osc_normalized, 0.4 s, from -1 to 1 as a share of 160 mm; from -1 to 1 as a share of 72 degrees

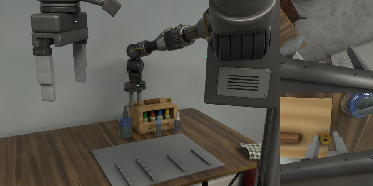R 508 -601 903, 0 0 -100, 61 79 0, 34. L 368 445 1301, 0 0 -100, 0 100 0, 110. Base. Camera 124 914 1441, 22 -93 -29, -97 -23 0

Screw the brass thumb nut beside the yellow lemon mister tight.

[0.002, -0.002, 0.001, 0.001, -0.001, 0.637, 0.38, 0.000, 0.000, 0.000, 0.000, 0.000, 0.000, -1.00, 0.000, 0.000, 0.000]
